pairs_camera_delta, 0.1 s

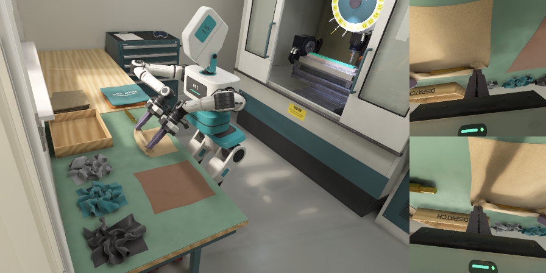R -380 -52 1573, -66 75 4, 50 48 -72, 2. L -279 48 1422, -66 75 4, 50 48 -72, 2. Base. Camera 837, 8 -85 -51

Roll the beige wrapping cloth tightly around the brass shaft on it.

R: position x=-1 y=+8 z=+5 rotation rx=-0.1 ry=-0.3 rz=+0.4 grip=-2 | L: position x=+0 y=+8 z=+6 rotation rx=-0.5 ry=-0.5 rz=+0.7 grip=-1 | base forward=+0 left=+0 turn_left=+0.0
